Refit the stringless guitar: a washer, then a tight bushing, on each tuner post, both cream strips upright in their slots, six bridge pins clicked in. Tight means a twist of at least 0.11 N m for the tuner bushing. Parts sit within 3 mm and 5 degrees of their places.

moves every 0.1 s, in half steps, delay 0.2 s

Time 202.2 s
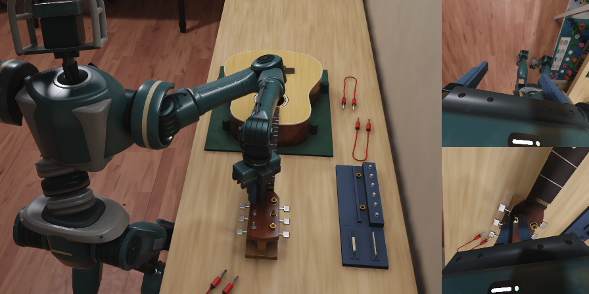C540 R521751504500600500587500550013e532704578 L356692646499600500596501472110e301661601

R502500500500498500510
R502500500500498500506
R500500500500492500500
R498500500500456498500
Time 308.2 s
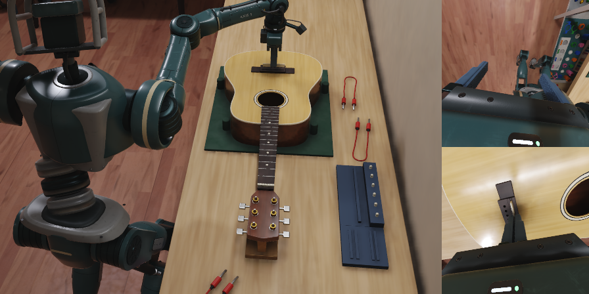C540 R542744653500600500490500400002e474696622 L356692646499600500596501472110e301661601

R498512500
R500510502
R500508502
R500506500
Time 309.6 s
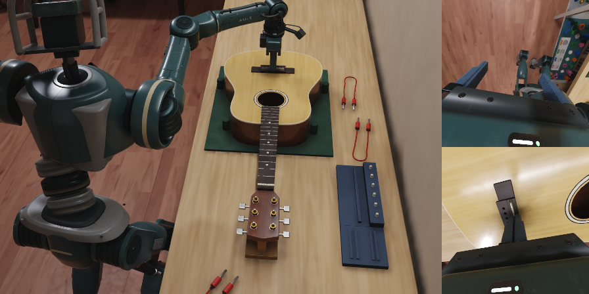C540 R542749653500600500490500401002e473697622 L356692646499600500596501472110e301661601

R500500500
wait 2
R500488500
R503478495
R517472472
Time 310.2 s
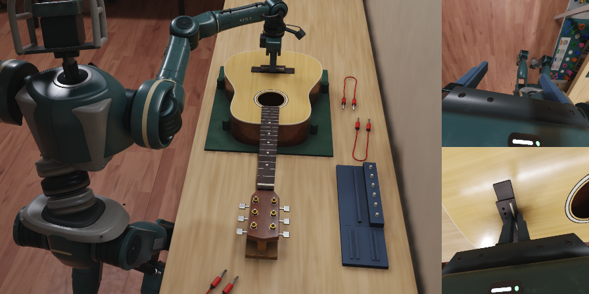C540 R541749653500600500489500401010e473697622 L356692646499600500596501472110e301661601

R533474447
R545478427
R552486417500500500505e528482489
R553490413e534480486
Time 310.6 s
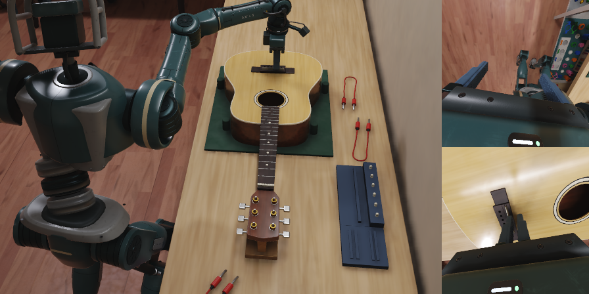C540 R546743645500600500489500401010e476694621 L356692646499600500596501472110e301661601

R553492411
R555496411
R555498413
R555500413
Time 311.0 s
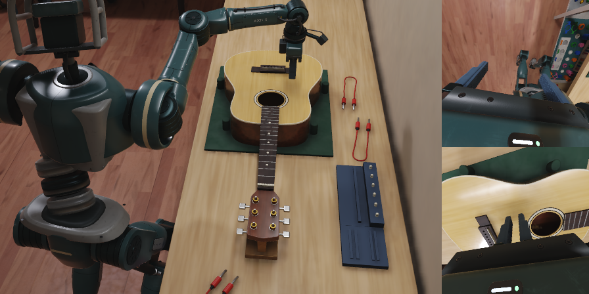C540 R558741626500600500489500401015e485691618 L356692646499600500596501472110e301661601

R555502413e556488471
R555504411
R555506411
R555508413
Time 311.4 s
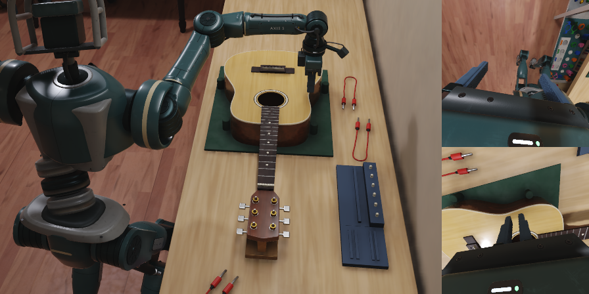C540 R570741606500600500489500401015e497689612 L356692646499600500596501472110e301661601

R555510413
R555512413
R553516413e563500446
R553520413
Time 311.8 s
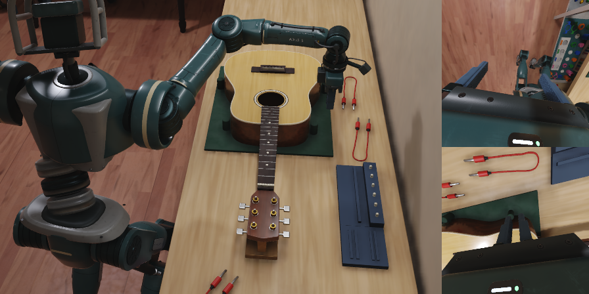C540 R582743587500600500489500401015e510690602 L356692646499600500596501472110e301661601

R553522415
R552530417
R550536418
R543544427
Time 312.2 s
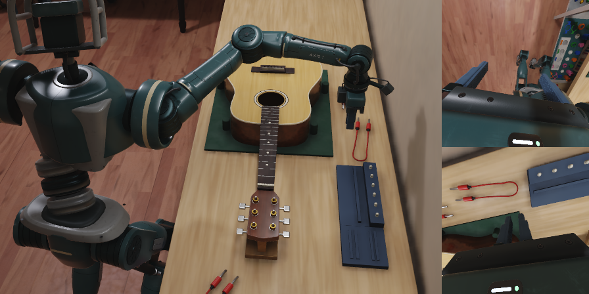C540 R594747568500600500489500401015e523693589 L356692646499600500596501472110e301661601

R536550440
R526546463
R513536481
R505520493
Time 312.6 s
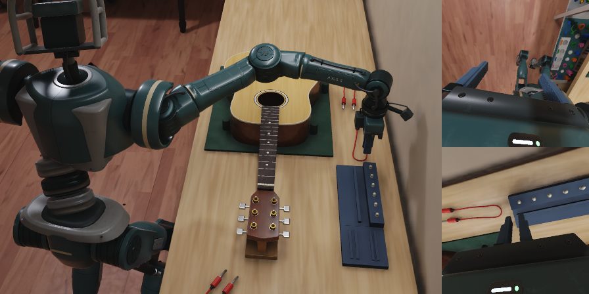C540 R602758553500600500489500401015e532700577 L356692646499600500596501472110e301661601

hold
hold
hold
R502514500
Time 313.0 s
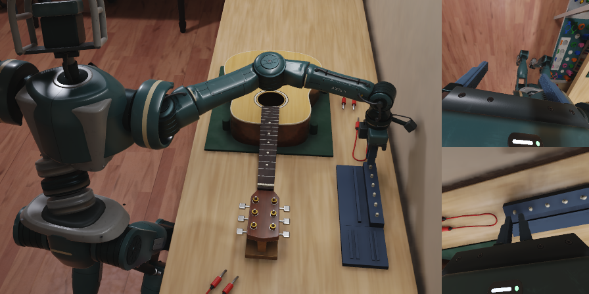C540 R603761552500600500489500401015e532701576 L356692646499600500596501472110e301661601

R502528500e504510497
R502528500e503506495
R500520500
R500512500500498500500
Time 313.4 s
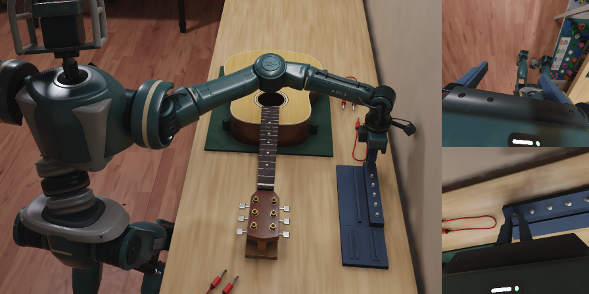C540 R604766552500600500489500401015e533703576 L356692646499600500596501472110e301661601

R500508500
R500506500
hold
hold
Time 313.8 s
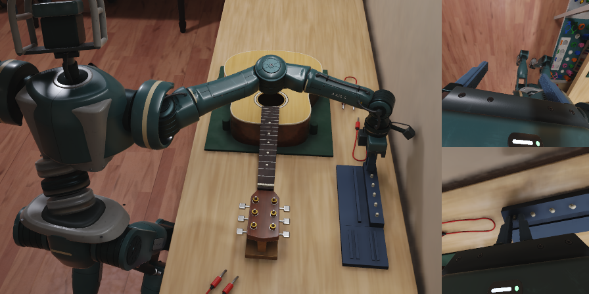C540 R604768552500600500490500400015e533704576 L356692646499600500596501472110e301661601

hold
R500500500500500500485
hold
hold
hold
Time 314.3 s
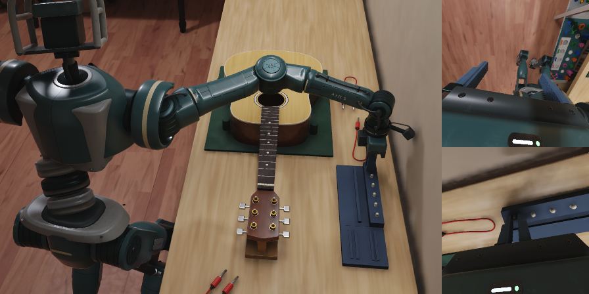C540 R604768552500600500490500400007e533704576 L356692646499600500596501472110e301661601

hold
hold
R500490500
R500478500
R500468500
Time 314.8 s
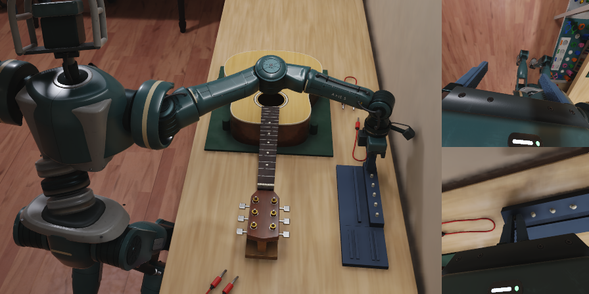C540 R604767551500600500490500401006e533703576 L356692646499600500596501472110e301661601

R498460502
R492446514
R485434527
R475430549e472458538
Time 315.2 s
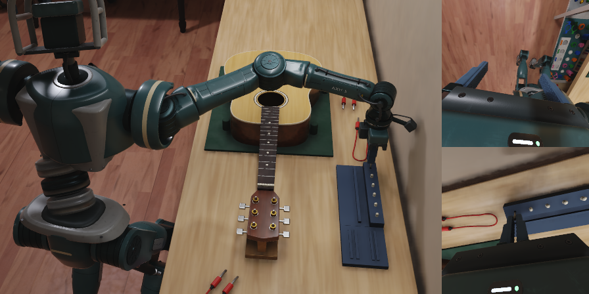C540 R603758553500600500490500401006e532699577 L356692646499600500596501472110e301661601

R466436567e460458550
R457446577e454466559
R453456584e450474562
R451466588e450478558
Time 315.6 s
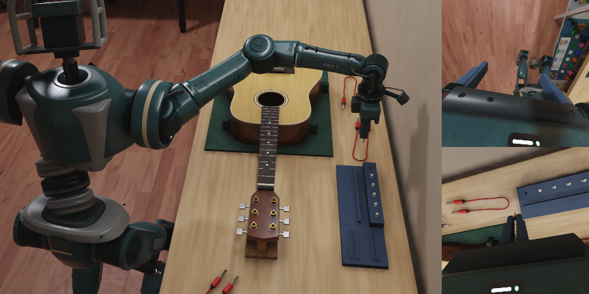C540 R596744566501600500490500401006e524691587 L356692646499600500596501472110e301661601

R451472588
R450476591
R450480591
R450486593
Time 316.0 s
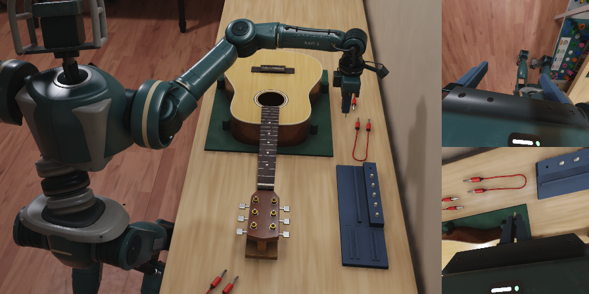C540 R585737586500600500490500400006e511687600 L356692646499600500596501472110e301661601

R450488593
R450490593e447498534
R450492593e451498530
R450496593e452502527
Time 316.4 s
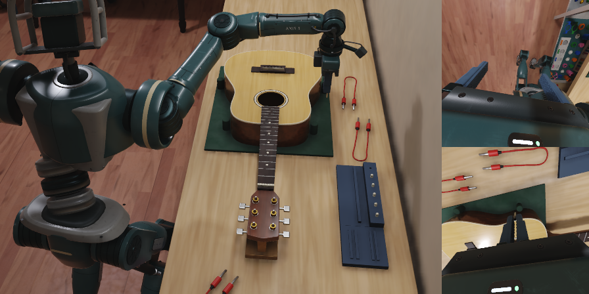C540 R574734606500600499490500401006e499687609 L356692646499600500596501472110e301661601

R448498593
R448500593
R450502593
R450506593
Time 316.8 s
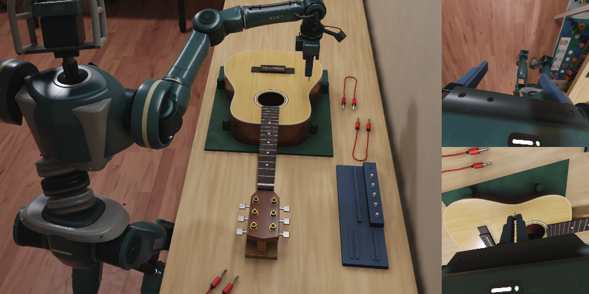C540 R563734627500600499490499401006e489689615 L356692646499600500596501472110e301661601

R450508593
R453512588e479508508
R457516577
R470516556
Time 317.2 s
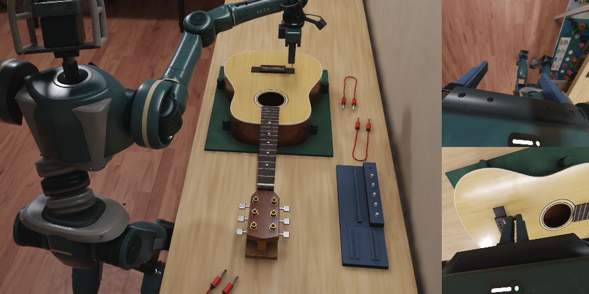C540 R552735647500600499490499401006e484692618 L356692646499600500596501472110e301661601

R480516536
R491510518
hold
hold
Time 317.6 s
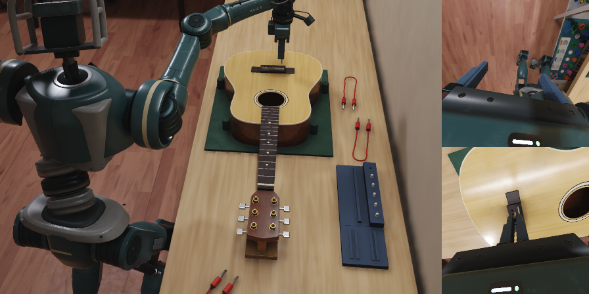C540 R548738656500600500490500401006e482694620 L356692646499600500596501472110e301661601

hold
R501506504
R502514510
R501516508
R500512502
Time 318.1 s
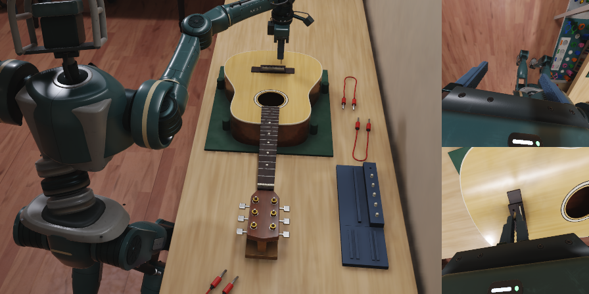C540 R548740657500600500490500400006e483695620 L356692646499600500596501472110e301661601

R500508500
R500510500
R500510500
R500510500
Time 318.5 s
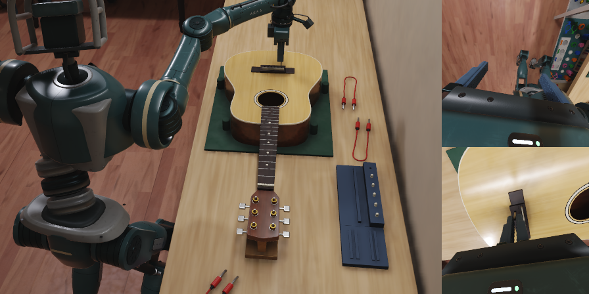C540 R548742657500600500490500400006e483696620 L356692646499600500596501472110e301661601

hold
R500502500
hold
hold
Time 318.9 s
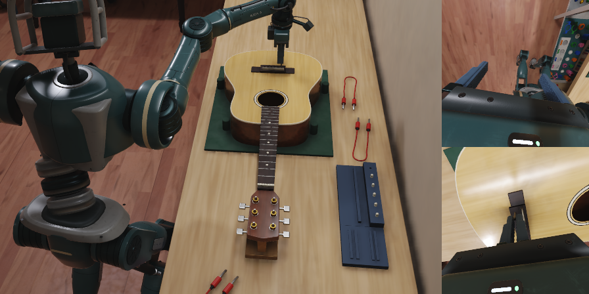C540 R548744657500600500490500401006e483697620 L356692646499600500596501472110e301661601

R500506500
R500512498
R498516498
R498516500
R498518500
R498512500
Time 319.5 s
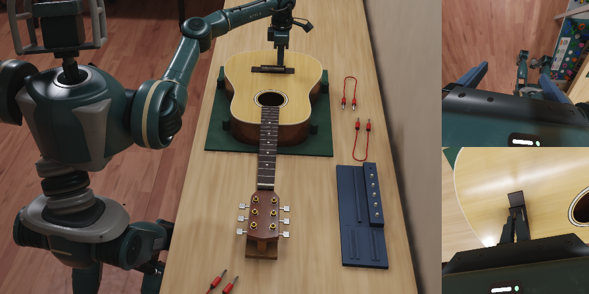C540 R548746657501600500490500401006e482698621 L356692646499600500596501472110e301661601

R500512498
R500514500
hold
hold
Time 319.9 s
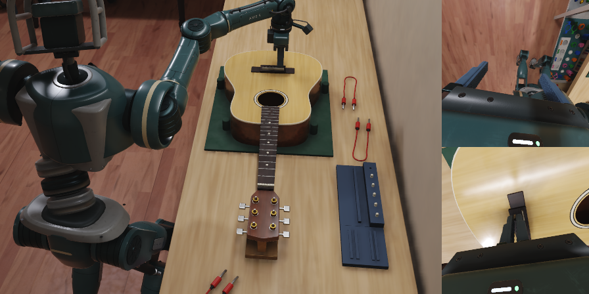C540 R548747657501600500490500400006e482699621 L356692646499600500596501472110e301661601

hold
R500514500
R500516500
R500518500
R500520500
R500516500
hold
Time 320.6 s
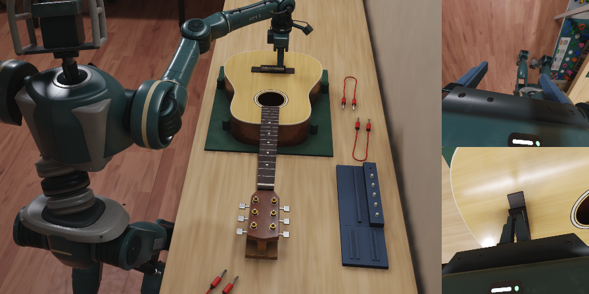C540 R548748657500600500490500400006e482700621 L356692646499600500596501472110e301661601

hold
R500506500
R500502500
R500498500
R500496500
hold
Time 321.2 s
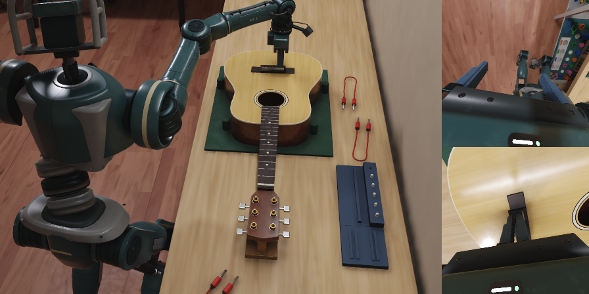C540 R548748657500600500490500400006e482700621 L356692646499600500596501472110e301661601

hold
R500496500500500500509
R500498500
R500496500
R500492500502500500509
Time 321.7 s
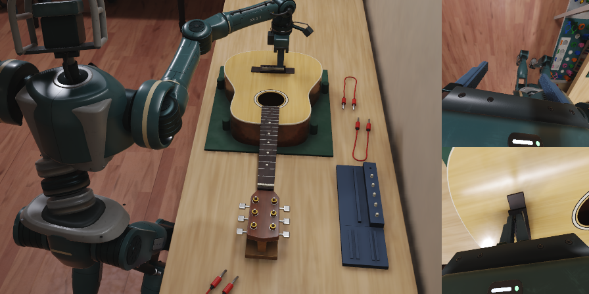C540 R548748657500600500490500401007e482700621 L356692646499600500596501472110e301661601

R500488500
R500488500500500500509
R500490500500500498509
R500494500500500498510
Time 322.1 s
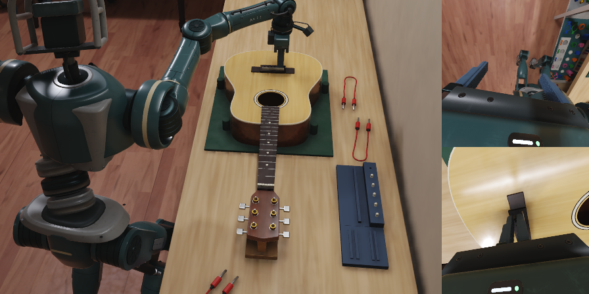C540 R548747657500600500490500401008e482699621 L356692646499600500596501472110e301661601

R500494500500500500507
R500496500
R500494500
R500490498
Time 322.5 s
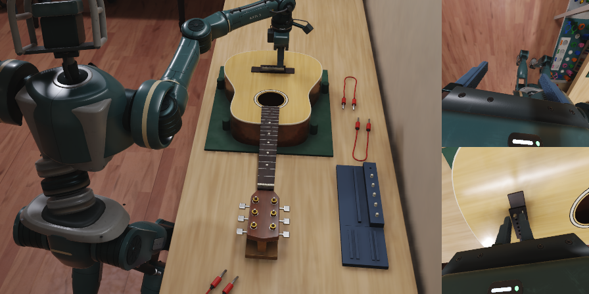C540 R548746657500600500490500401015e482698621 L356692646499600500596501472110e301661601

hold
R500498500
hold
hold
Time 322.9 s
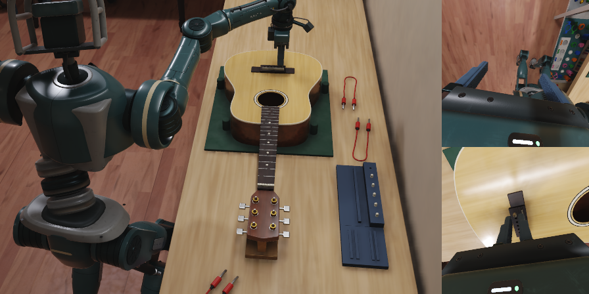C540 R548744657500600500490500401015e483698621 L356692646499600500596501472110e301661601

R504500511
R508502521
R507506515
R503510506
